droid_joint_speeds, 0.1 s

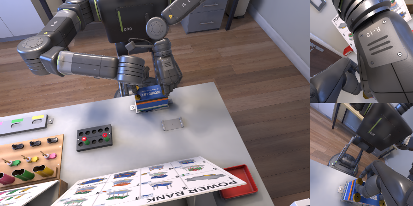R joints 107 21 -90 86 133 -101 -99, 414 -52 102, 0 0 -100, -98 19 0, 9, tips 16 30 124, 15 63 125, 7 45 64, -10 43 57, -22 42 51. L joints 145 17 -124 123 80 -65 113, 455 52 103, 0 0 -100, -99 -16 0, 8, tips 16 -31 124, 16 -62 125, 7 -45 63, -10 -43 56, -22 -42 51. Torso joints 173. Base. Camera 899 -52 669, -57 8 -82, 19 98 -3

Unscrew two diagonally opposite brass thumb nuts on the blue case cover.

[0.04, 0.08, 0.04, 0.03, 0.07, 0.11, 0.25, 0.89, 0.000, 0.000, 0.000, 0.000, 0.000, 0.000, 0.000, 0.000, 0.000, 0.000, 0.000, 0.000, 0.000, 0.000, 0.000, 0.05, 0.13, 0.04, 0.02, 0.00, 0.11, -0.33, 0.90, 0.001, 0.010, 0.001, 0.001, -0.010, 0.002, 0.000, 0.000, 0.000, 0.000, 0.000, 0.000, 0.000, 0.000, 0.000, 0.000, 0.000, 0.000, 0.00]
